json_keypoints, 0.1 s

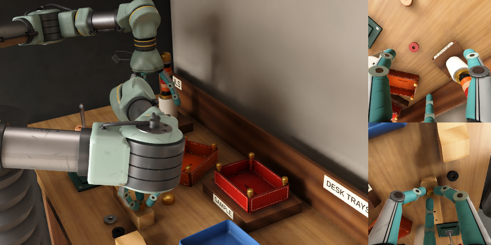R 424 -19 61, -1 0 -100, -87 49 0, 20, tips 0 -18 146, 16 9 147, -16 9 146. L 533 357 134, 0 0 -100, 4 100 0, 142, tips 0 82 147, 71 -41 147, -71 -41 147. Base. Camera 275 -928 686, 24 87 -43, 96 -29 -4
{"right": {"points": [424.6, -18.8, 181.4, 441.6, -28.5, 61.3, 406.5, -8.8, 61.5], "thumb": [0.0, -17.6, 146.2], "index": [16.1, 9.3, 146.6], "middle": [-15.8, 9.0, 146.3]}, "left": {"points": [533.4, 357.6, 254.1, 536.6, 438.3, 133.9, 530.1, 276.3, 134.4], "thumb": [0.0, 82.4, 146.9], "index": [71.0, -41.0, 146.6], "middle": [-71.1, -41.1, 146.7]}, "base": [0.0, 0.0, 0.000]}

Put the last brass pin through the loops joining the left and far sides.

{"right": {"points": [423.8, -18.8, 174.2, 437.6, -26.6, 54.1, 408.9, -10.5, 54.2], "thumb": [0.0, -13.6, 146.2], "index": [12.1, 6.3, 146.6], "middle": [-11.8, 7.0, 146.3]}, "left": {"points": [533.4, 357.8, 254.1, 536.5, 438.4, 133.8, 530.1, 276.4, 134.4], "thumb": [0.0, 82.8, 147.0], "index": [70.9, -40.9, 146.7], "middle": [-70.9, -41.2, 146.7]}, "base": [0.1, -0.1, 0.000]}
